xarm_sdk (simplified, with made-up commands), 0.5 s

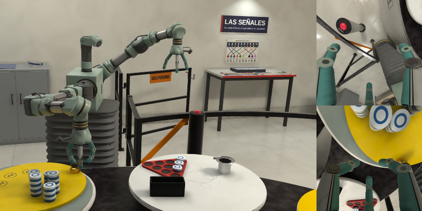R 122 -706 219, 0 0 -100, -14 99 0, 52, tips 0 -34 147, 30 17 147, -30 17 147. L 559 102 500, 0 0 -100, 0 -100 0, 142, tips 0 82 147, 71 -41 147, -71 -41 147. Base. Camera 394 -2067 837, 3 97 -26, 100 -2 4
right.set_servo_cartesian([122.4, -706.5, 219.4, 179.8, 0.0, -171.8])
right.set_gripper_position(314)
right.move_thumb(0.0, -34.3, 146.9)
right.move_index(29.6, 17.3, 146.8)
right.move_middle(-29.7, 16.8, 146.7)
left.set_servo_cartesian([559.4, 101.6, 500.3, -179.9, 0.1, 0.0])
left.set_gripper_position(850)
left.move_thumb(0.0, 82.0, 146.6)
left.move_index(71.1, -41.0, 146.5)
left.move_middle(-71.1, -41.0, 146.5)
base.move(0.0, 0.0, 0.0)

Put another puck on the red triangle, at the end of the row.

right.set_servo_cartesian([26.7, -751.7, 219.3, 180.2, -0.1, -167.0])
right.set_gripper_position(313)
right.move_thumb(0.0, -33.9, 146.4)
right.move_index(29.4, 17.3, 146.3)
right.move_middle(-29.6, 16.8, 146.3)
left.set_servo_cartesian([559.3, 101.7, 500.0, -179.9, 0.0, 0.0])
